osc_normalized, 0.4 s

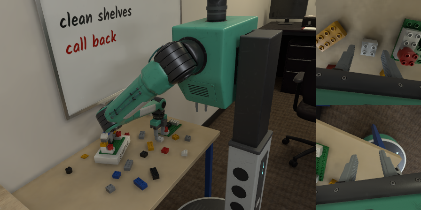R 296 -339 108, -1 1 -100, -80 -60 0, 44. L 406 -45 39, 1 0 -100, 7 -100 0, 54. Base. Camera -375 888 817, 58 -69 -43, -79 -62 -6

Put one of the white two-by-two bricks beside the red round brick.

[0.000, 0.000, 0.000, 0.000, 0.000, 0.000, 0.21, 0.004, -0.001, -0.123, 0.004, 0.005, 0.000, 0.01, 0.000, 0.000, 0.000]
